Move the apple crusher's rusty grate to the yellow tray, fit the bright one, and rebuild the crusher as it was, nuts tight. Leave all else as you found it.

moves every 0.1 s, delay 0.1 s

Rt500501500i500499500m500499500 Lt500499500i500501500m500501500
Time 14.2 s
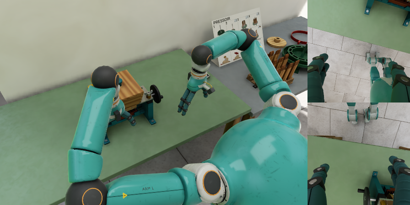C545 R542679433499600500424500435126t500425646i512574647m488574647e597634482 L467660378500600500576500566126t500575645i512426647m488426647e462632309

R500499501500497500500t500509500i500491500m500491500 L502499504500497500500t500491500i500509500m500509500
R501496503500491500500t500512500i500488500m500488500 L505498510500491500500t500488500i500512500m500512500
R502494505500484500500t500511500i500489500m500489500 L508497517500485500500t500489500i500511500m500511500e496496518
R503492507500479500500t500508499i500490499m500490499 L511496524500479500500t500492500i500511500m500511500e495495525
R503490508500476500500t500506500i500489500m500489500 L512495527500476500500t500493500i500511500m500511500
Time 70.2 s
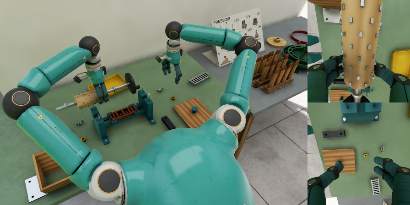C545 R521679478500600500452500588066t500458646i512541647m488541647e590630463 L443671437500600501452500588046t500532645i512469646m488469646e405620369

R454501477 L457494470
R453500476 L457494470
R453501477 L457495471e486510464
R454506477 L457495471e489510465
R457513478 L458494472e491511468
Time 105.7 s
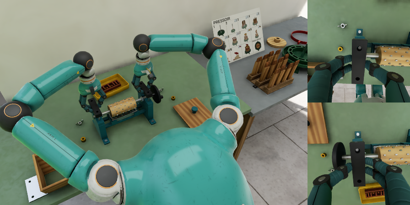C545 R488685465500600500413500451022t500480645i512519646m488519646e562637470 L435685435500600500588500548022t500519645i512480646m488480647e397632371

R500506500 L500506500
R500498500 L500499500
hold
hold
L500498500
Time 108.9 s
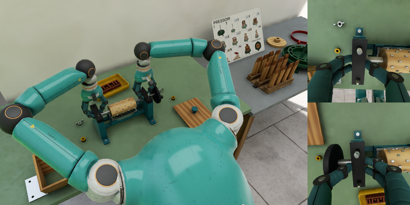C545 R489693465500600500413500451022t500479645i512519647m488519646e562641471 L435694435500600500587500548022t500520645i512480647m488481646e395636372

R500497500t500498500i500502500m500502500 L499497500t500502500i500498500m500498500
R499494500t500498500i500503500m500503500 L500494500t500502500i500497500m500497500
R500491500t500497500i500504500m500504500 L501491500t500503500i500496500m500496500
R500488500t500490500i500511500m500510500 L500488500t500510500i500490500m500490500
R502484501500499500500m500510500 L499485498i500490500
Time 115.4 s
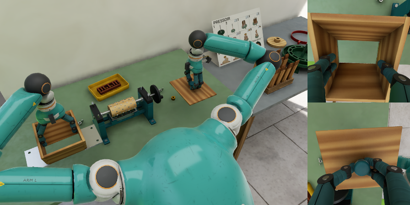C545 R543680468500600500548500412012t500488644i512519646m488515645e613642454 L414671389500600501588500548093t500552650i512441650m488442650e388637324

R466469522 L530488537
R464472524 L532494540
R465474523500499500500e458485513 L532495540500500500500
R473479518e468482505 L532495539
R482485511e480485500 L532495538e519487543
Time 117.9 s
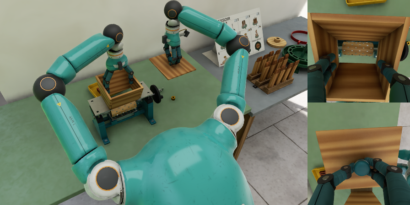C545 R520659483500600500549500413012t500488644i512519646m488515645e585632465 L463667450500600500588500548094t500552650i512440650m488441650e419623391

L500499499
hold
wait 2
L500498500
L500499500
L500501499
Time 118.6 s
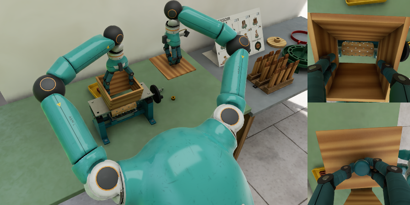C545 R520659483500600500549500413012t500488644i512519646m488515645e585632465 L463668451500600500588500548094t500552650i512440650m488441650e419624391

L500503499
L500503499
Rt500516493m500484493 L500502500
L500502500
L500503499
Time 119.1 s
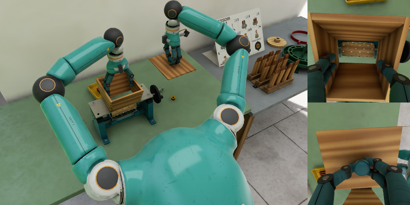C545 R520659483500600500549500413012t500488644i512519646m488515645e585632465 L463671450500600500588500548094t500552650i512440650m488441650e418625392

L500503499
L500503500
L500502500
L500502499
L500501499
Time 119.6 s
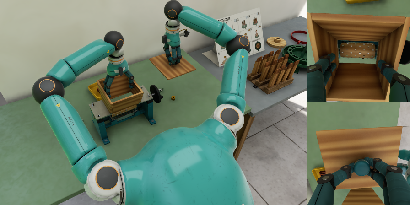C545 R520659483500600500549500413012t500488644i512519646m488515645e585632465 L463674451500600500588500548094t500552650i512440650m488441650e417626392

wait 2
Lt500502497i500504499m500504499
Lt500501498i500506500m500505500
Lt500502498i500504500
Lt500502499i500501500m500501500
Lt500502498i500501499m500502499
L501502500500501500500
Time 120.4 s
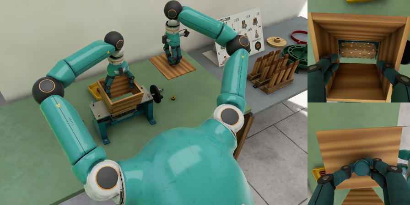C545 R520659483500600500549500413012t500488644i512519646m488515645e585632465 L463674450500600500588500548088t500551648i512446650m488446650e417626392

Lt500502498i500501500
hold
Lt500502498
hold
Lt500503498
Lt500503498
Lt500498501i500493497m500495498
L501499501t500490501i500501497m500503497
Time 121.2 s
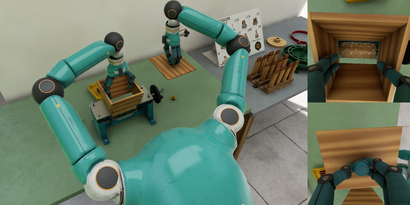C545 R519659483500600500549500413012t500488644i512519646m488515645e585632465 L463674450500600500588500547085t500549644i512447650m488448649e417626392

R500498500e501496498 L501498500i500502497
Re502495497 L500496500i500507498m500508498
L500494500t500496500i500510499m500511500
L500491500i500512500m500512500
L500488500t500510500i500512500m500512500
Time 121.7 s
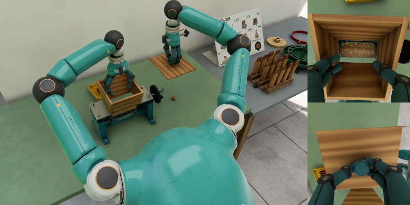C545 R519659483500600500549500413012t500488644i512519646m488515645e585631465 L463672450500600500588500547067t500539646i512454646m488457646e418626392

L500483500i500512500m500512500
Rt500515494i500478490 L499480499500499500500i500512500m500505500
L494482496500493500500i500505500m500505500
L488486493500488501500i500505500m500504500
L483492491499484501500t500493500e492493487
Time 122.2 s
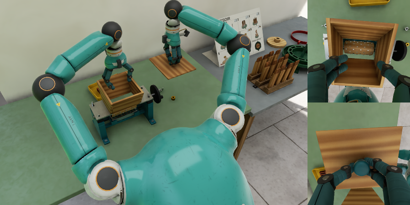C545 R520659483500600500549500413012t500487644i512518646m488514645e585631465 L461663449500600500585500553064t500549646i512469647m488469647e419622391

L482498489499482500500t500482499i500510498m500510498e490494486
L481500489499482500500t500492500i500502500m500501500
L481500489499482501500t500490500
L482501489499482501500t500495499i500501500m500501500
R499499499 L482501489499481500500t500485497i500509498m500509498
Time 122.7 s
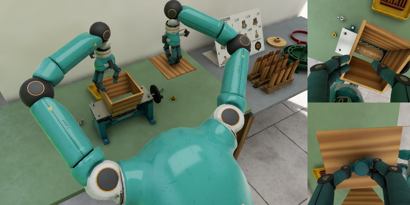C545 R519659483500600500549500413012t500487644i512518646m488514645e585631465 L451662443499600498563502578046t500536646i512473646m488473646e413620383

R491499495 L481500489499481500500t500495500i500498500m500498500
R481498489e487493500 L481500489499482501500t500494500i500502500m500501500
R469497483e478491501 L481501489499482501500t500503501i500494501m500494501
R461496479e470490501 L482501489500482501500t500502501i500496501m500496501
R458496477 L483502490500482500500
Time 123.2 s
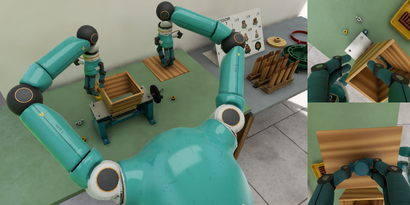C545 R509658478500600500549500413012t500487644i512518646m488514645e579628465 L441662437499600497531504595036t500528645i512475646m488474646e407620376

R458496476 L483506490499482500500
R458496476 L482513489499482500500
R458496477e462491494 L480522488499482501500
R457496477e461490491 L480531488499482500500
R457496476e460492489 L482538489499482500500
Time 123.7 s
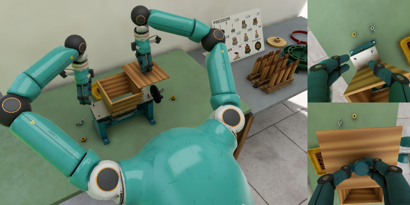C545 R486657465500600500549500413012t500487644i512518646m488514645e558624464 L431670431500600495497505600041t500530646i512472647m488472647e401622368

R458496477e460494487 L483544490499483500500
R459497478e461496485 L485548491499485500500
R463504479e465500487 L487549492500487500500
R468512482e472504490 L488550492500488500500
R482515490500501501500 L488550492500488499500
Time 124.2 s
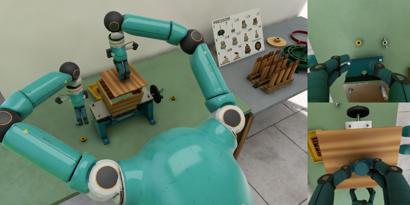C545 R466656453500600500549500413012t500487644i512518646m488514645e536621457 L423693427502600494470506595041t500530646i512472647m488472647e393631361

R495515497 L489549493500489499500e492515495
R501512500500500500500 L492538495500491500500
R501508500 L494525496500494500500
R500506500 L497513497500497500500
R500507501 L499505499
